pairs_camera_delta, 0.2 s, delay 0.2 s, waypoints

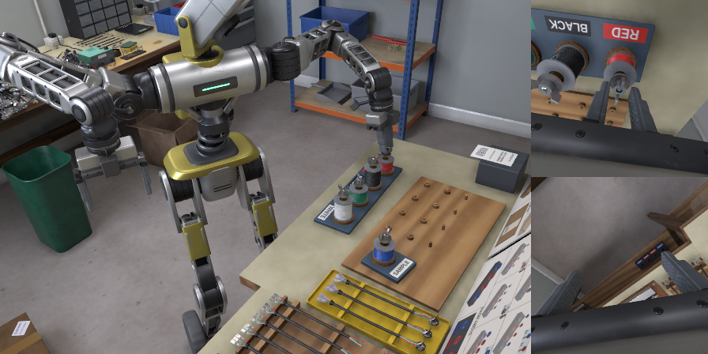R -307 40 1003, 7 82 56, 92 -28 29, 110. L 366 -95 1449, 21 88 43, 68 -45 58, 27. Base. Camera 868, -7 -82 -56

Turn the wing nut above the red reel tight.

R: position x=+0 y=-1 z=+1 | L: position x=-6 y=-13 z=-15 rotation rx=+3.0 ry=-2.1 rz=+2.8 | base forward=+0 left=+0 turn_left=+0.0
